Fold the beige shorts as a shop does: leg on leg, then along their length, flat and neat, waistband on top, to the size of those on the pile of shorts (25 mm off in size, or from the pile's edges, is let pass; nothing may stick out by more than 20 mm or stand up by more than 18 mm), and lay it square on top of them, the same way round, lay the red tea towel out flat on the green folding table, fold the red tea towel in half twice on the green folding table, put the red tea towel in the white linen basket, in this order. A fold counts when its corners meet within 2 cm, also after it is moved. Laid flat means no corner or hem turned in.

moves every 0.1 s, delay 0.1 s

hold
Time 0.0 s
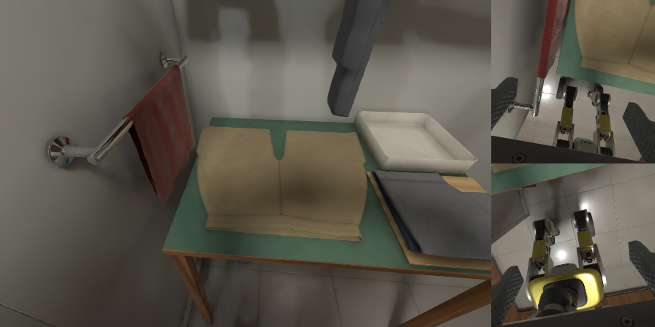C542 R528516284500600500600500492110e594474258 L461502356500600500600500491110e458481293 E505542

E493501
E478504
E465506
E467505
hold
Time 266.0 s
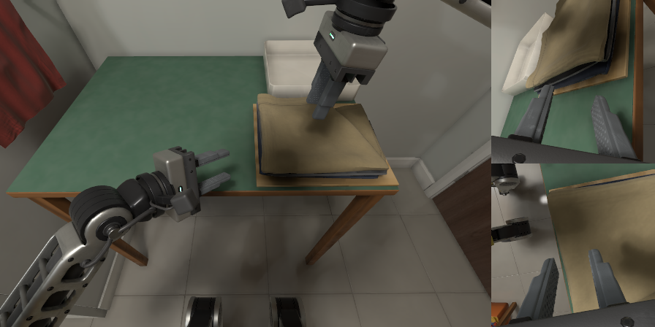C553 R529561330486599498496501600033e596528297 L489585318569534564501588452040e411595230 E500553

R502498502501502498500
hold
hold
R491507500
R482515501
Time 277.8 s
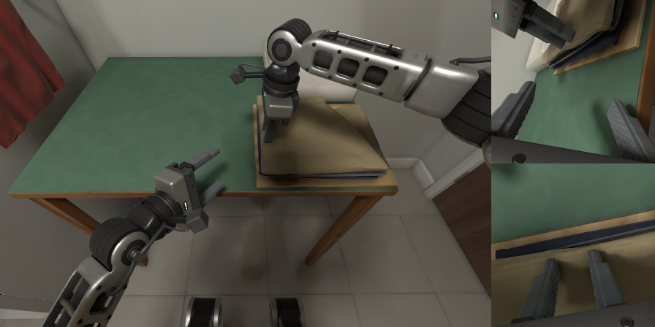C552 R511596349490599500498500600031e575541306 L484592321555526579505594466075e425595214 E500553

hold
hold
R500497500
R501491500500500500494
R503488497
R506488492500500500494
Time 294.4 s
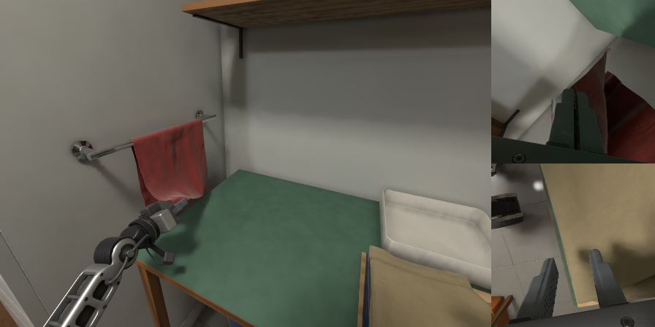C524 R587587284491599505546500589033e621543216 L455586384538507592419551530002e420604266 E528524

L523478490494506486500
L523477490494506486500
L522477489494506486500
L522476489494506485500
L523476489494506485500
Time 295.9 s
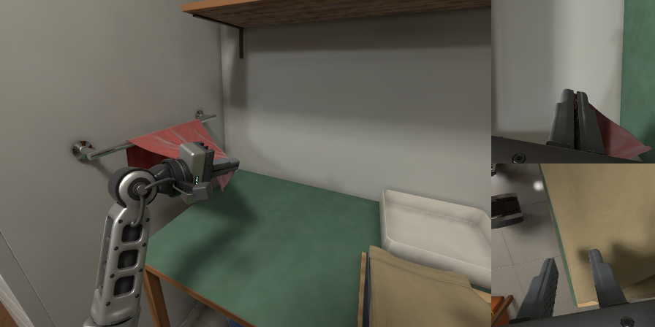C524 R587587284491599505546500589033e621542216 L494547365573513567481598502002e445603290 E529524

L524475486485509494500
L524475486485509494500
L522475487485508493500
L521475488485508493500
L519475488486508494500
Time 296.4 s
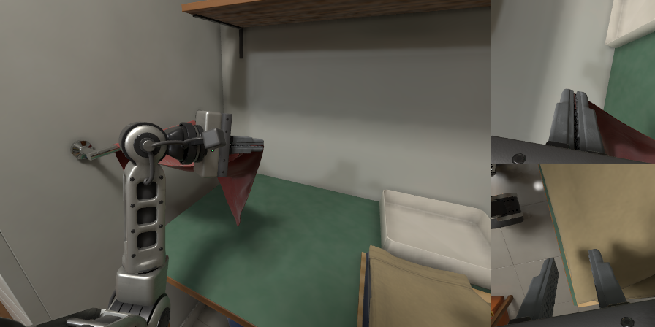C524 R587587284491599505546500589033e621542216 L507533357585520550491597476002e454592307 E529524

L517475489486508494500
L516476490486506497500e511474520
L514477490485505500500e502470522
L512478491485504502500e496468522
L510479491486503502500e495467520
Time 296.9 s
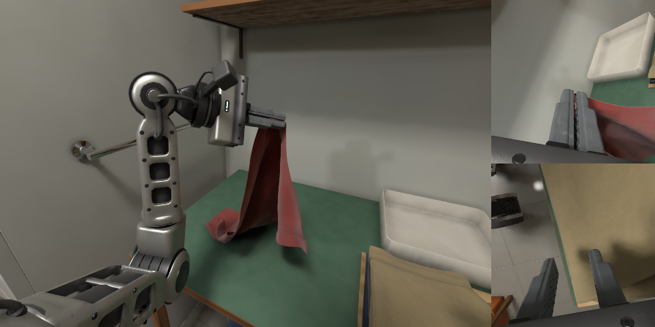C524 R587587284491599505546500589033e621543216 L516520351591527533492587451002e461578318 E528524

L509479491486503503500e496468518
L509479491486503503500e496468516
L508480492487503502500e495468513
L507481492487503502500e496471510
L507481492488503502500e498473508
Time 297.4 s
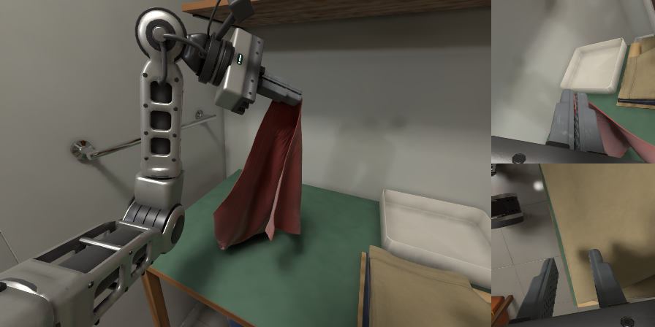C524 R587587284491599505546500589033e621543216 L521509347590539519484571432002e459560328 E528524

L506482493489503502500e496473507
L505483493489502502500e493474506
L504484494490502501500e495477504
L504484494491502501500e495479503
L504485495491502502500e494479502
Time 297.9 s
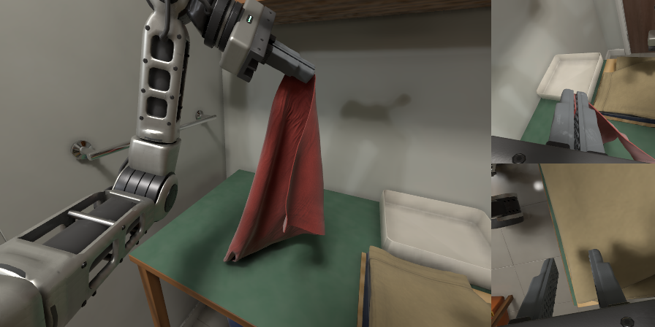C524 R587587284491599505546500589033e621543216 L524500343589544506478555419002e457546331 E529524

L503487495491502502500e495479502
L502488495493502501500e500483501
L501493498496501500500e502493500
Le500498500
hold
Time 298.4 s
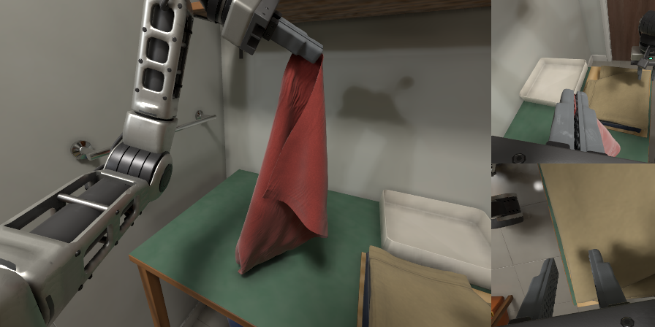C524 R587587284491599505546500589033e621543216 L525494341588547498475544414002e455537332 E528524

hold
hold
hold
hold
hold
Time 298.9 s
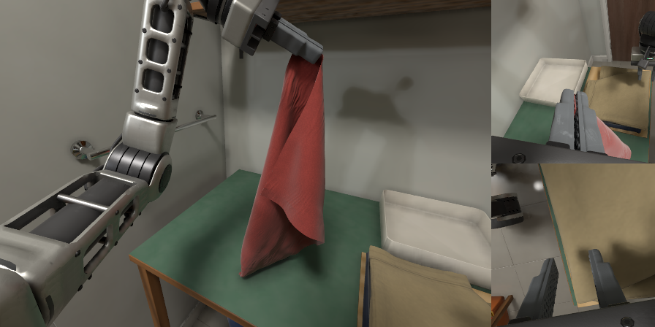C524 R587587284491599505546500589033e621543216 L525494341588547498475544414002e455537332 E529524

hold
hold
hold
hold
hold
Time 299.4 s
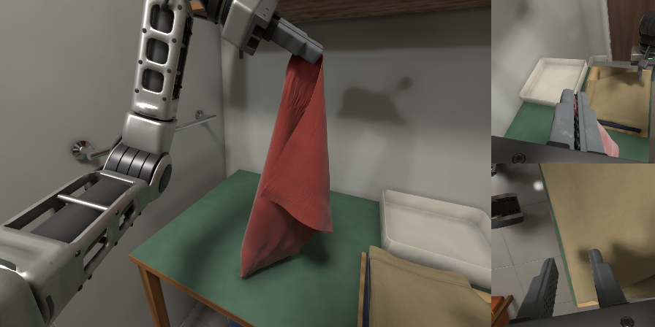C524 R587587284491599505546500589033e621543216 L525494341588547498475545414002e455537332 E529524

hold
hold
hold
hold
hold
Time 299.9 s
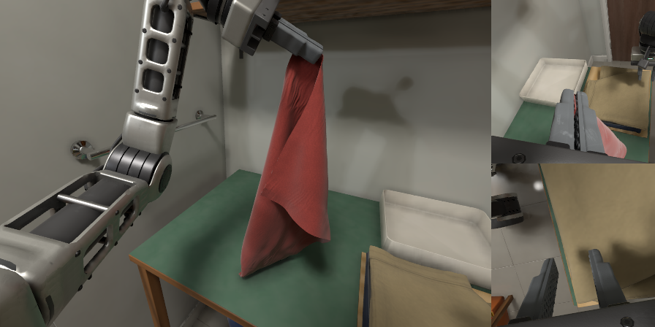C524 R587587284491599505546500589033e621543216 L525494341588547498475544414002e455537332 E529524

hold
hold
hold
hold
hold
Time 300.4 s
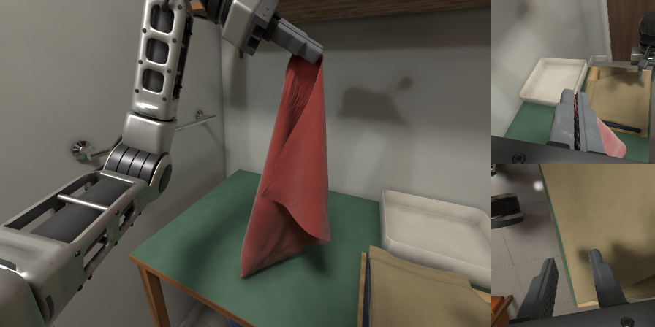C524 R587587284491599505546500589033e621543216 L525494341588547498475544414002e455537332 E529524

hold
hold
hold
hold
hold
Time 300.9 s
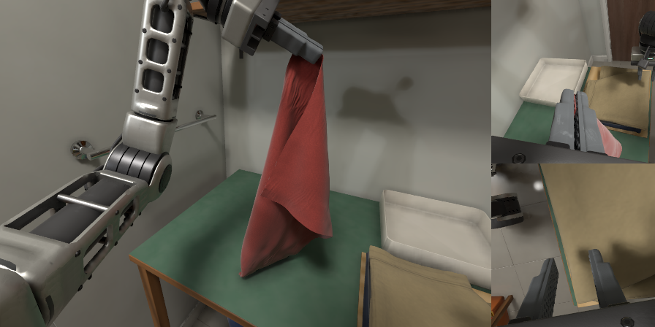C524 R587587284491599505546500589033e621543216 L525494341588547498475544414002e455537332 E529524

hold
hold
hold
hold
hold
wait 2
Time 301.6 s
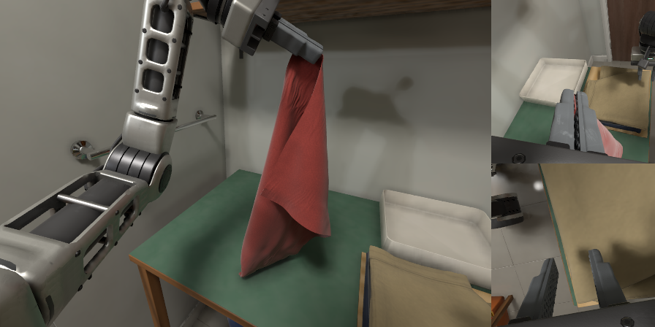C524 R587587284491599505546500589033e621543216 L525494341588547498475544414002e455537332 E529524

hold
hold
hold
hold
hold
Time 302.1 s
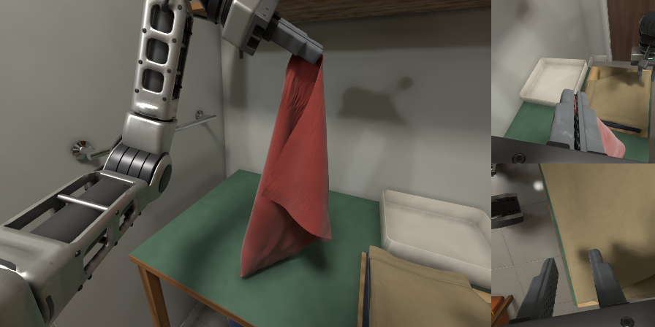C524 R587587284491599505546500589033e621543216 L525494341588547498475544414002e455537332 E529524

hold
hold
hold
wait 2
R495499504503498498500
R489498507506497496500
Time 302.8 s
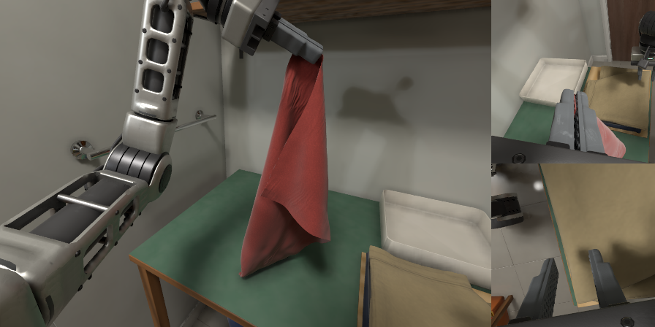C524 R587587284491599505546500589033e621543216 L525494341588547498475544414002e455537332 E529524

R486497509507497496500
R485496511508496496500
R484496512508495495500
R483496511509496495503
R481497512510496495500
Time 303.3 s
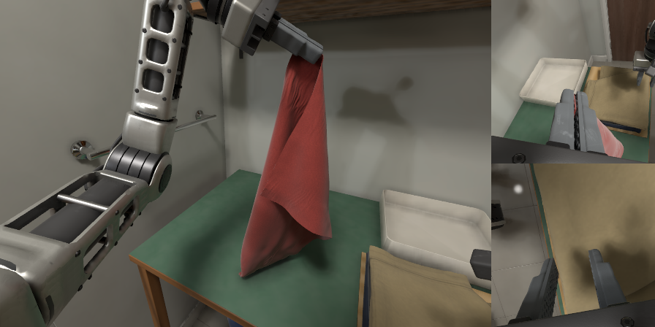C524 R579585289498598517539485591033e620543220 L525494341588547498475544414002e455537332 E528524

R480497513510495495500
R480496513511494494500
R480496513512494493500
R479497514512494493500e494499517
R478497515512494493503
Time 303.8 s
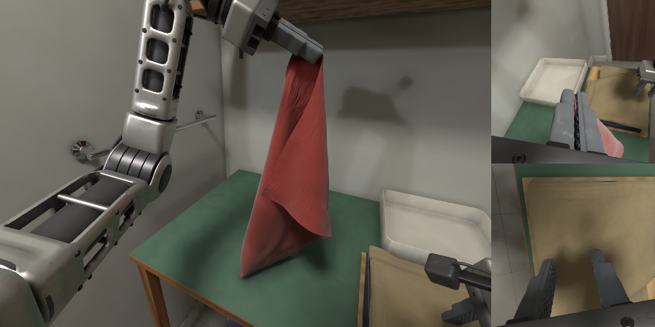C524 R569583296506593537527463589036e618543227 L525494341588547498475544414002e455537332 E529524

R478497514513495494500
R478497513515497495500
R477498513516498495500
R476498513517499496500
R477497512518500497500
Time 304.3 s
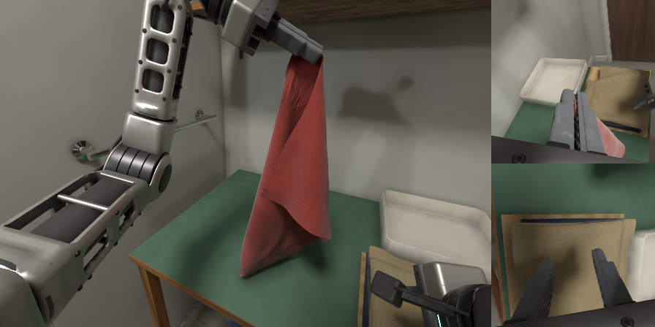C524 R556582304513579560515438577039e613546237 L525494341588547498475545414002e455537332 E529524

R477497511518500497503
R476497511518500496500
R476496511518500496500
R477496510518500497500
R478496510519500497500e480511519
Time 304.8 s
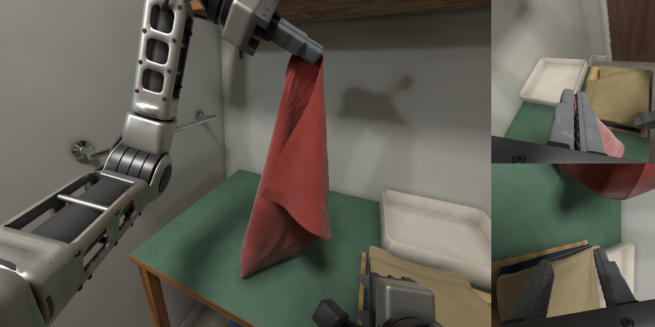C524 R543580310517554583510416553042e605553249 L525494341588547498475544414002e455537332 E529524

R478496510519500496500
R478495510518500496503
R479495509517500497500
R480495509517500497500
R480494509517500496500
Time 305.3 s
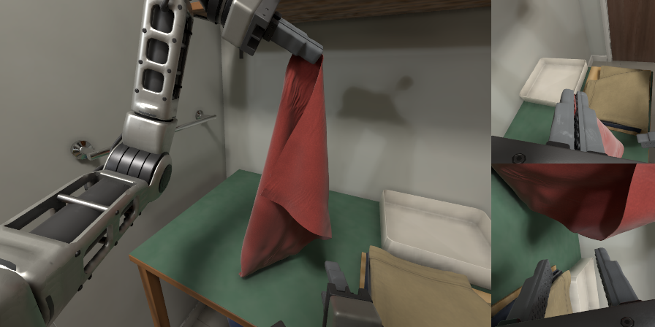C524 R531578315519522596504402521045e593560258 L525494341588547498475544414002e455537332 E529524

R480493509517499496500
R481493508517499497500e479509509
R482494507516500497500e481516504
R482494506515500497500e482520500
R483493506514500497500e484518499
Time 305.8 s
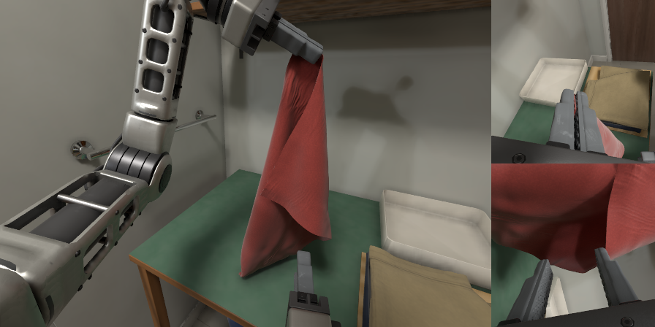C524 R521575320519489598498401490045e581566264 L525494341588547498475544414002e455537332 E529524

R484493505513500498500e485517498
R485494505513499498500e486517497
R487494505512500497500e487515496
R488494505511500497500e487513496
R488495504511500498500
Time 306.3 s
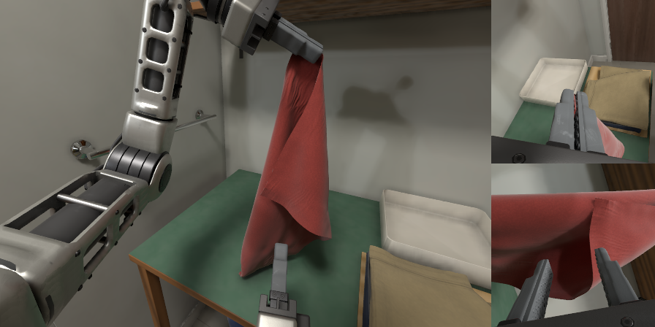C524 R512571323518465592493406465045e572575263 L525494341588547498475544414002e455537332 E529524

R489496504510499498500
R491496503509500498500
R492496503507500499500e490505500
R495498502504500500500
hold
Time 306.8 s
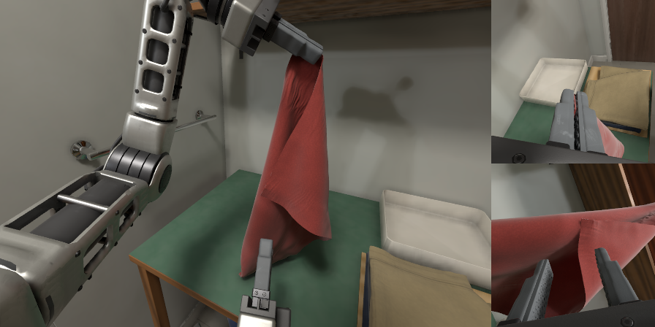C524 R507569325517448584490414449045e565578263 L525494341588547498475544414002e455537332 E529524

hold
hold
R501500501501500500500
R501499502503501501500
R501498503504502502500
R502498504504502503500e494506497
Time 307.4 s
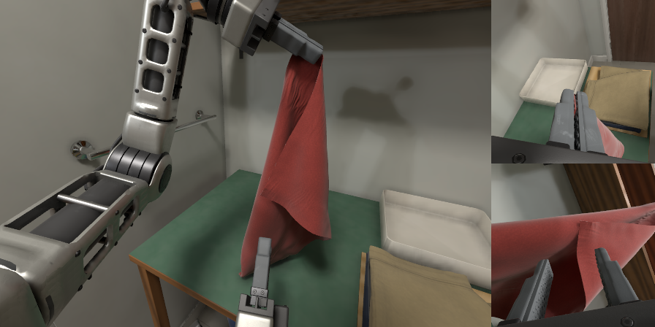C524 R507568325517445582490416446045e564578263 L525494341588547498475544414002e455537332 E529524

R503497505504502503500e495508495
R503497505505502502500e494507496
R503496506506502503500e493506497
R504495507506502503500e492505498
R505494507506502503500e491504499
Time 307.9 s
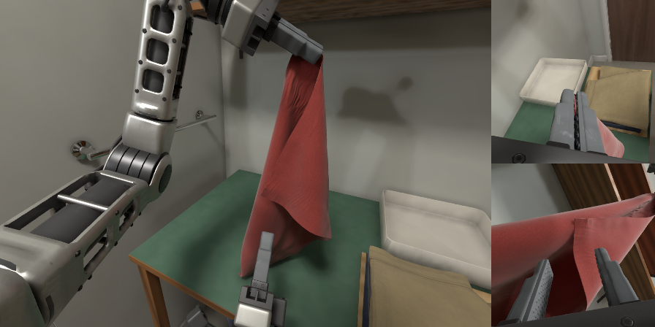C524 R508567328524439576492421439045e561582261 L525494341588547498475544414002e455537332 E529524

R505494507506503504500e491503499
R505494507506503504500e490503500
R506493508506503504500e490502500
R507492509506502503500
R507491509507502503500
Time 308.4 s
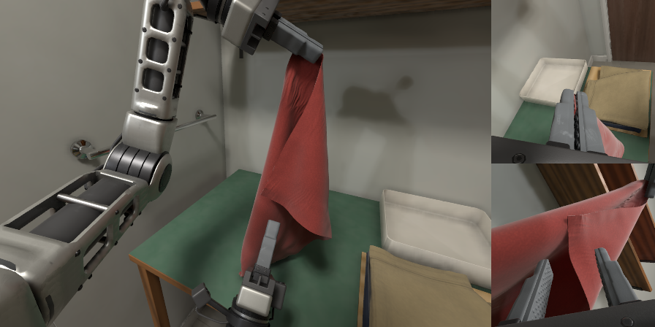C524 R511563332532433567494428431045e555583261 L525494341588547498475544414002e455537332 E529524

R506490509507502503500
R505489508506501502500
R505487505504501502500
R505485503502501501500
R503484501
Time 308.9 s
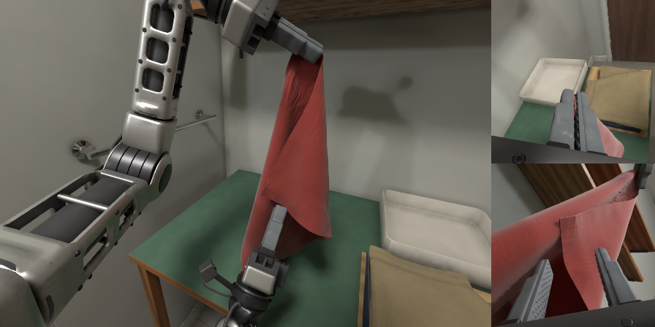C524 R515557336537427558495436423045e552580264 L525494341588547498475544414002e455537332 E529524

R502485500501500500500
R499487500
R497489500500500500500
R497494499
hold
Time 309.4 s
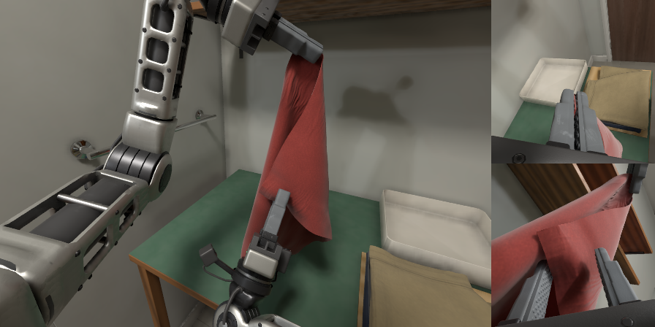C524 R515549337537427557495437422045e553578265 L525494341588547498475544414002e455537332 E529524

hold
hold
hold
hold
hold
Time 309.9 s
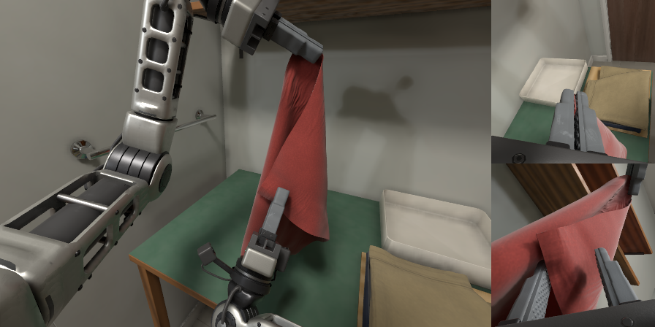C524 R514549336537427557495437422045e553578265 L525494341588547498475544414002e455537332 E529524

hold
hold
hold
hold
hold
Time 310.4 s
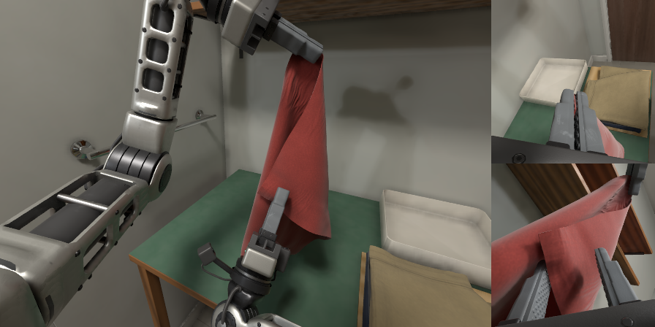C524 R514549336537427557495437423045e553578265 L525494341588547498475544414002e455537332 E529524

hold
R500499501500500500494
R497498502
R493496503
R491495505500500500494
R491495506
R494497504e494490506
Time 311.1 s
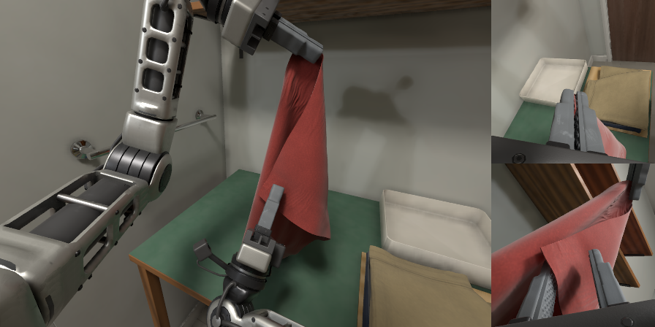C524 R512548338537427557495437422033e551577266 L525494341588547498475544414002e455537332 E529524

Re499487508
R499499501500500500494e501488507
R497499503
R495498505500500500497
hold
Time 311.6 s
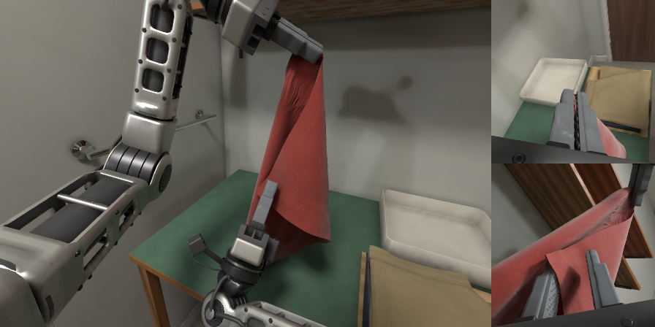C524 R510547340537427557495437422027e548572269 L525494341588547498475544414002e455537332 E529524

hold
hold
hold
hold
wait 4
R497500502500494500494
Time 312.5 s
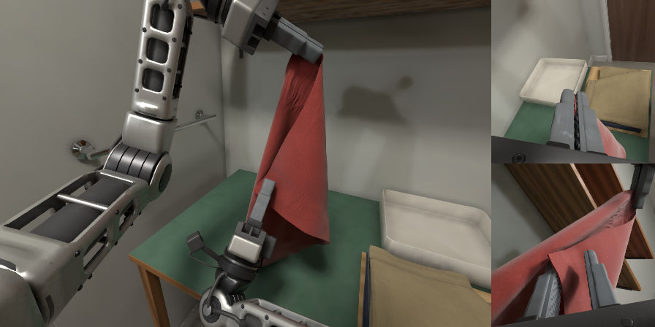C524 R509546340537427557495437423024e547572269 L525494341588547498475544414002e455537332 E529524

R495500504500489500500
R497500504500492500494
R498501503
R498502502500500500496
R499501501
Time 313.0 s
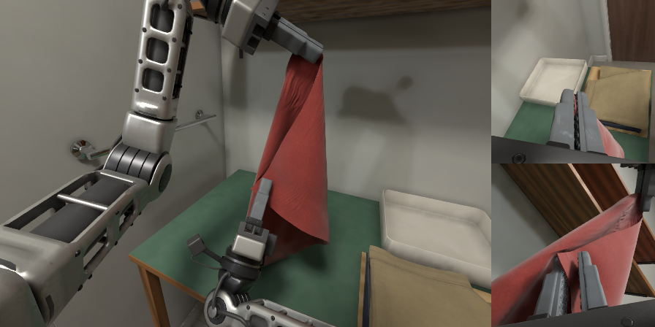C524 R508547342531427561503437422006e550572270 L525494341588547498475544414002e455537332 E529524

R500500500500500500497
hold
hold
hold
R500500500500500500497
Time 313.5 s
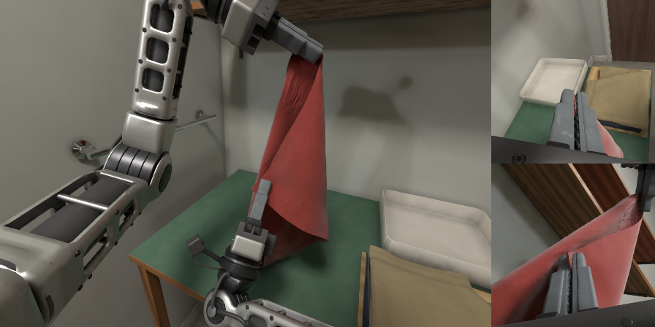C524 R508547342531427561503437422002e549572270 L525494341588547498475544414002e455537332 E529524

hold
hold
R505499496499499501504 L498499503500499500500
R510497492497497501500 L497499506502498499500
R514496490496496502500 L496499509503498497500
R516495488496496502500 L495499511503498497500
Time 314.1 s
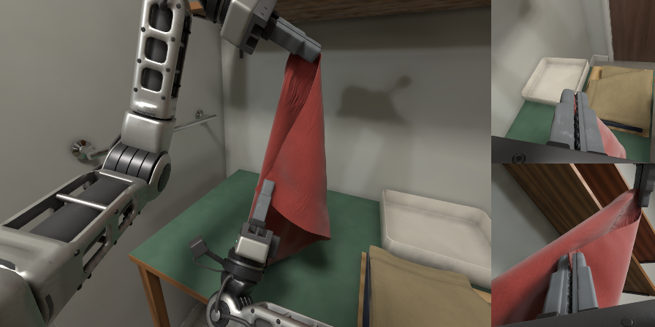C524 R510546340530428563505435424002e553572269 L524494342589546500476546414002e455537332 E529524

R519493486496496503500 L493498512504497497500
R522491485495496503500 L493497513505496496500
R522489485494495503500 L492498514505496495500
R522488486494494504500 L491498515505496495500
R521487487493494504500 L489498514506495495500
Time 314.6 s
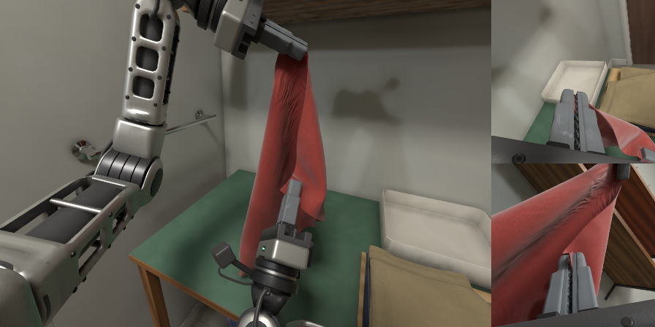C524 R520542333528437572515429432002e571572265 L521493349592539509485554417002e451539332 E529524

R519485488492493504500 L488497514507495495500
R514483492492493504500e524490492 L487498513506495494500
R510482496492493505500e518488495 L485498512506495494500
R506480499490493505500e513488498 L483498511507495496500
R504478501489493505500e510487500 L483498509507495497500
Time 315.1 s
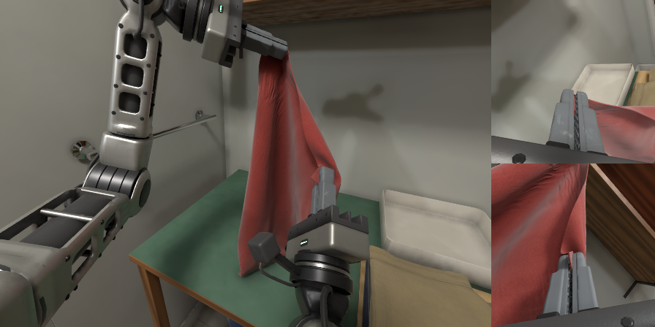C524 R529534328523450584529421446002e585568260 L514492356594528521498564423002e444545331 E528524

R503476503489493505500e508485502 L484499509506495497500
R504474505489493505500e508482503 L483499510506495497500
R505473507488493504500e508479504 L483499509506495498500
R506472508488493504500e507477504 L484498508506495497500
R506471509489493505500e505476504 L485498508505495497500
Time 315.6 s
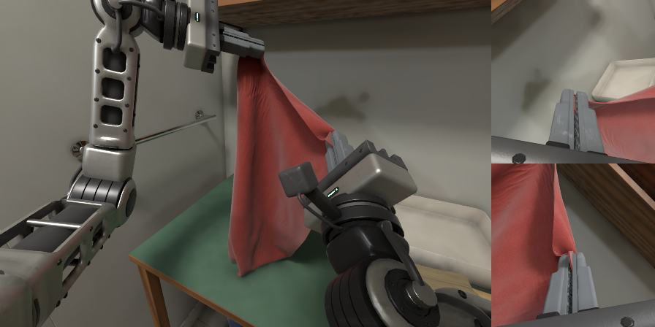C524 R531520330514471595542415468002e590559261 L505491361592520533509573432002e438549330 E529524

R506471511490493505500 L484498508505495498500
R506472511490494504500 L485499508505496498500
R506473511490494504500 L486499507505496498500
R506474510491494504500 L487500506505496498500
R506475510492495503500 L488499505504497498500
